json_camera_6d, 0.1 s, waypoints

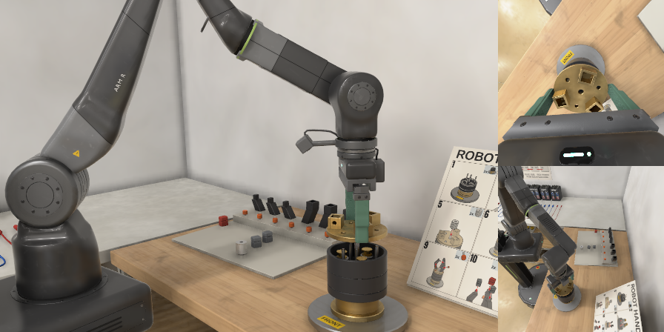R 186 102 961, 4 98 20, 4 -20 98, 103. Base. Camera 466, -4 -98 -19
{"arm": {"position": [0.186, 0.102, 0.961], "rotation": [-0.998, 0.035, 0.047, 0.039, -0.198, 0.979], "gripper": 0.103}, "base": [0.000, 0.000, 0.000]}

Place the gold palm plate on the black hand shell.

{"arm": {"position": [0.187, 0.115, 0.962], "rotation": [-0.999, 0.035, 0.031, 0.023, -0.199, 0.980], "gripper": 0.093}, "base": [0.000, 0.000, 0.000]}
